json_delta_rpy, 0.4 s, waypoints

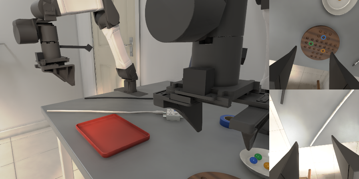R 383 -277 914, -4 -2 -100, 7 100 -2, 75. L 376 280 909, 0 2 -100, 2 100 2, 75. Camera 651 376 1053, -65 -71 -26, -73 68 -2

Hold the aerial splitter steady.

{"right": {"position": {"x": -67.9, "y": 100.4, "z": -20.4}, "rotation": {"roll": 0.9, "pitch": 7.3, "yaw": -17.9}, "grip": 0.42}, "left": {"position": {"x": -87.7, "y": -86.3, "z": -14.0}, "rotation": {"roll": 4.2, "pitch": -12.4, "yaw": -21.9}}}
